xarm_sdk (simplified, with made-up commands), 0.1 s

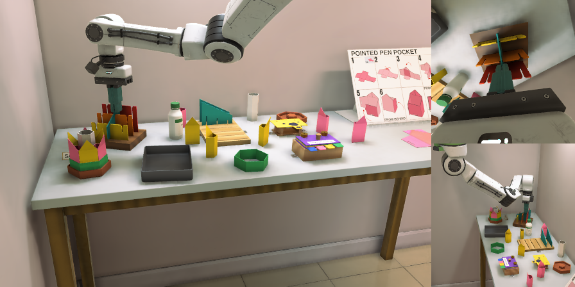R 930 -37 100, -1 0 -100, 89 45 -1, 1. Base. Camera -3 646 443, 58 -72 -38, -77 -63 1
arm.set_servo_cartesian([930.5, -37.2, 100.2, -179.7, -0.3, 116.8])
arm.set_gripper_position(11)
base.move(0.0, 0.0, 0.0)

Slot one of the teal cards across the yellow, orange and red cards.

arm.set_servo_cartesian([930.7, -37.3, 93.9, -179.7, -0.2, 116.8])
arm.set_gripper_position(0)
